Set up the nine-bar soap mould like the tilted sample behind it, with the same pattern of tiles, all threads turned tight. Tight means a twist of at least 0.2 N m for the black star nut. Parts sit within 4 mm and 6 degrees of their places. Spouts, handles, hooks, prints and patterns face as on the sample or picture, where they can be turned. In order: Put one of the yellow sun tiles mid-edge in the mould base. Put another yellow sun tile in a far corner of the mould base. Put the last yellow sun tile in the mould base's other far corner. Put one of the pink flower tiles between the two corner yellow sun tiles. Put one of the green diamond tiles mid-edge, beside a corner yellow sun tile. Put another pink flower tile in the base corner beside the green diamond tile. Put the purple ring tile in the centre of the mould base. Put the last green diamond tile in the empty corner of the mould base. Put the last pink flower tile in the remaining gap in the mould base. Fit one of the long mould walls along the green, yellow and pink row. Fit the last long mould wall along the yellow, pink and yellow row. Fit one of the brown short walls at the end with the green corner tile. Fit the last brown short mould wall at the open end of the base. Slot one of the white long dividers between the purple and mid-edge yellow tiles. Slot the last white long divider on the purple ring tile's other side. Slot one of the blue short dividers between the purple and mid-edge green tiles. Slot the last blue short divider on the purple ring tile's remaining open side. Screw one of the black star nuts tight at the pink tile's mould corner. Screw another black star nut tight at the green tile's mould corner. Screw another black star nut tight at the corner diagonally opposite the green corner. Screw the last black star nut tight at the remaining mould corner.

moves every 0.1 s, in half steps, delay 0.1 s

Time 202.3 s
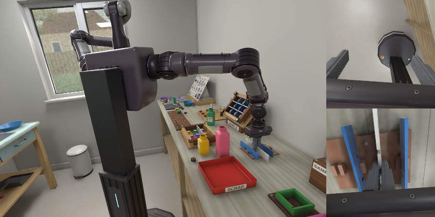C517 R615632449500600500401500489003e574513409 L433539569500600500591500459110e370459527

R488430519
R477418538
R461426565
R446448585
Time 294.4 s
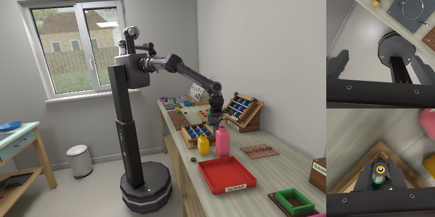C517 R571623482500600500437500422028e511510503 L472539720500600500562500422110e397459711

R494498499499604502500
R494498499499578502500
R494498499499552502500
R496498500499540502500
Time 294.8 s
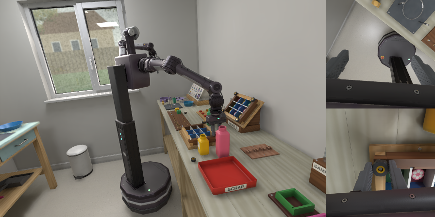C517 R571623482500600500401500483028e510512502 L472539720500600500562500422110e397459710

R496498500499536502500
R496498500499534502500
R496498500499540502500
R496498500500566500500
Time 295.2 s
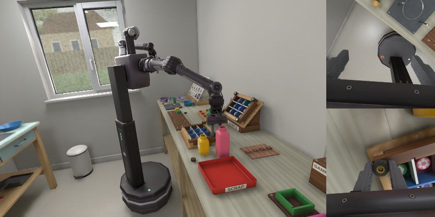C517 R571623482500600500401500512028e510512502 L472539720500600500562500422110e397459710

R496498500500594500500
R496498500500606500500
R496498500500604500500
R496498500500578500500
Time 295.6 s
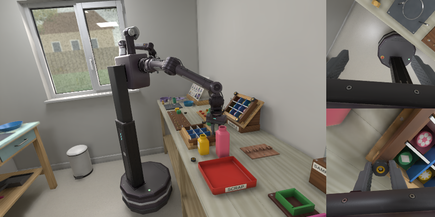C517 R571623482500600500428500569028e509513502 L472539720500600500562500422110e397459710

R496498500500552500500
R496498500500540500500e507496504
R496498500500536500500
R496498500500534500500
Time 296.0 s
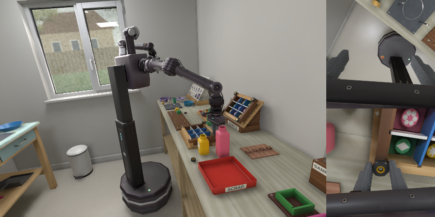C517 R571623482500600500467500594028e509514501 L472539720500600500562500422110e397459710

R496498500500540500500
R496498500500566500500
R496498500500594500500e508498502
R496498500500608500500
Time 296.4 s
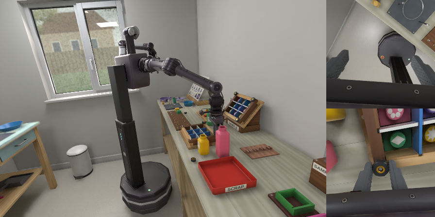C517 R571623482500600500503500600028e509514501 L472540720500600500562500422110e398458711

R496498500500608500500
R496498500500610500500
R496498500500602500510
R496498500500562500509
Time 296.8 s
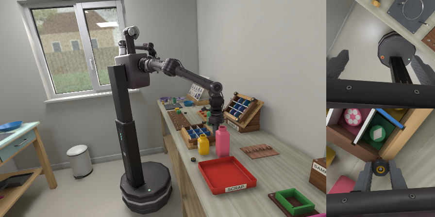C517 R571623482500600500575500566028e509515501 L472539720500600500562500422110e397459711

R496498500500522500500
hold
hold
R499496502
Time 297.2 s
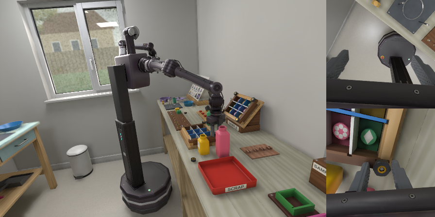C517 R570623482500600500591500542038e508516501 L472539720500600500562500422110e397459711

hold
hold
hold
hold
R497498501500452500500
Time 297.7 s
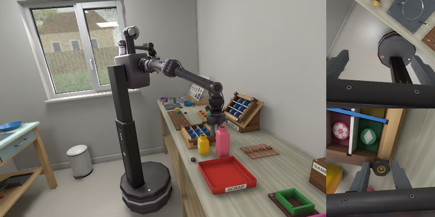C517 R570623482500600500591500542037e508516501 L472539720500600500562500422110e398458711

R497498501500406500500e506490505
R497498501501388498500
R497496501501386498500
R496496500500388500500
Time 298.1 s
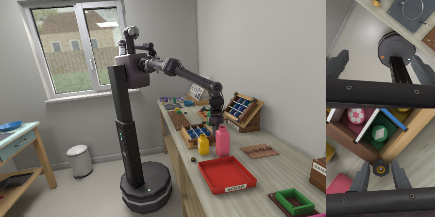C517 R571623482500600500554500584037e509514501 L472539720500600500562500422110e398458711

R496498500500388500500
R497498501500386500500e512494504
R497498501500386500500
R497498501500388500500
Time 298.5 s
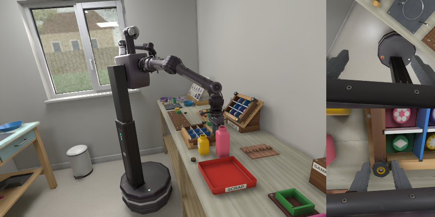C517 R570623482500600500471500596037e511511502 L472539720500600500562500422110e398458711

R496498500500388500500
R498496499500388500500
R498496499500386500500
R497498501500386500500e505500503
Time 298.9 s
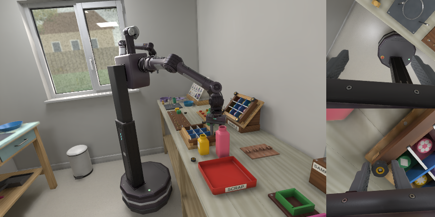C517 R570623482499600500409499541037e512509503 L472539720500600500562500422110e398458711

R497498501500388500500
R498498499501388498500
R496498500501388498500
R497498501500388500500
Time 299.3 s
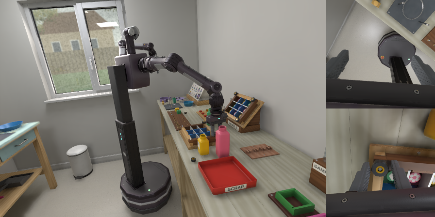C517 R570623482500600500409500458037e513508503 L472539720500600500562500422110e398459711

R497496501500386500500
R497498501500386500500
R498498499500388500500
R497498501500388500500e504502502
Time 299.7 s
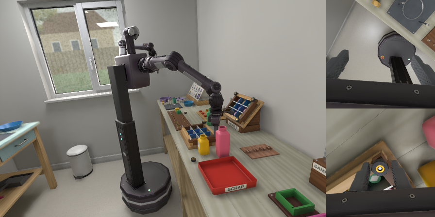C517 R570623482500600500472499404037e514506504 L472539720500600500562500422110e398459711

R497498501501388498500
R497496501501386498500
R496496498500386500500
R497498501500388500500
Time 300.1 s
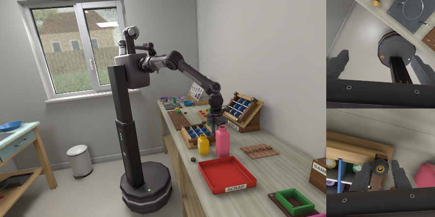C517 R570623482501600500554499416037e514505504 L472539720500600500562500422110e398459711

R497500501500396500480
R497498501500434500500
R497498501500476500500
hold
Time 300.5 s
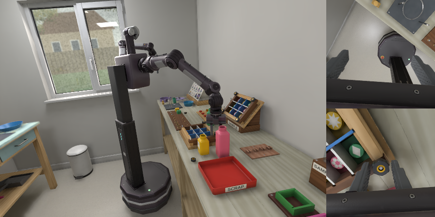C517 R570623482500600500596500472037e515504505 L472539720500600500562500422110e398459711

hold
hold
hold
hold
R496498500500548500500
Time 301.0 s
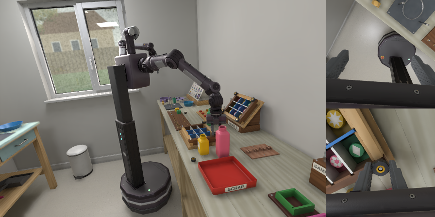C517 R571623482500600500596500473028e515504505 L472539720500600500562500422110e398459711

R496498500500596500500e497512496
R496498500500612500500
R496498500500614500500
R496498498500614500500
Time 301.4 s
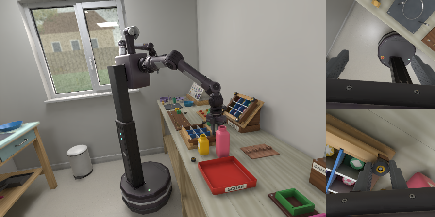C517 R571623482500600500558500419028e514505505 L472539720500600500562500422110e397458711

R496498498500614500500
R496498498500614500500
R496498498500612500500e499512497
R496498498500612500500
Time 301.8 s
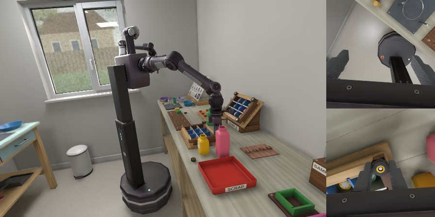C517 R570623482500600500476500403028e514506504 L472539720500600500562500422110e397458711

R496498498500614500500
R496498498500614500500
R496498498500614500500
R496498498500614500500
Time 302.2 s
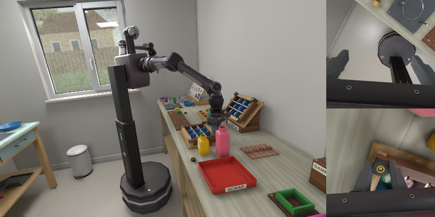C517 R571623482500600500411500454028e513508504 L472539720500600500562500422110e397458711

R496498498500614500500e499512497
R496498498500614500500
R495498497500614500500
R495498497500612500500
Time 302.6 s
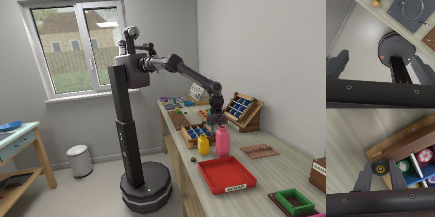C517 R571623482500600500408500538028e512509503 L472539720500600500562500422110e397458711

R495498497500612500500
R494498499500614500500e495514497
R494498499500614500500
R494498499500614500500
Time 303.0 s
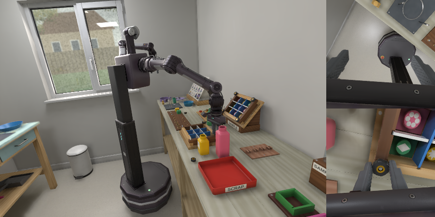C517 R571623482500600501468500595028e511511502 L472539720500600500562500422110e397458711

R494498499499614502500
R494498499499614502500
R494498499500606500500
R494498499500566500500
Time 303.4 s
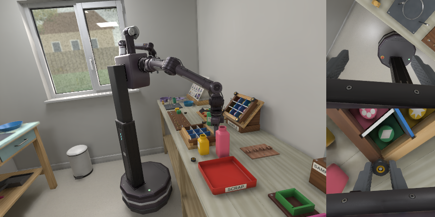C517 R571623482501600500551499586028e510513502 L472539720500600500562500422110e397458711

hold
hold
hold
R496498500499500502510
R496498500499500502509
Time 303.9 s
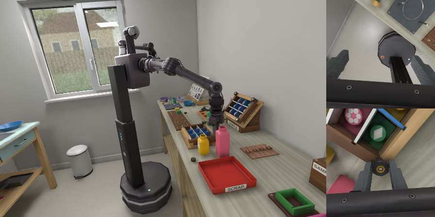C517 R571623482501600500566499575028e509514501 L472539720500600500562500422110e397458711

hold
hold
hold
R497498501
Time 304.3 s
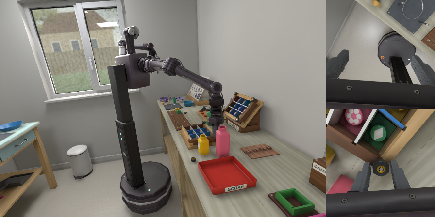C517 R570623482500600500566500575039e509514502 L472539720500600500562500422110e398458711

R497498501500478500500
R497496501500438500500
R499496502500412500500
R499498502501404498500
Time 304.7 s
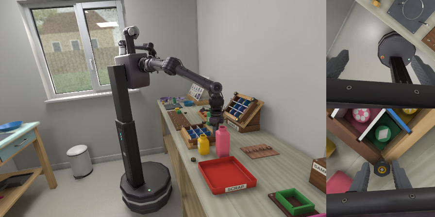C517 R570623482500600500549500587037e510513502 L472539720500600500562500422110e398458711

R497498501501404498500
R496498500500404500500
R497498501500404500500
R497498501500404500500
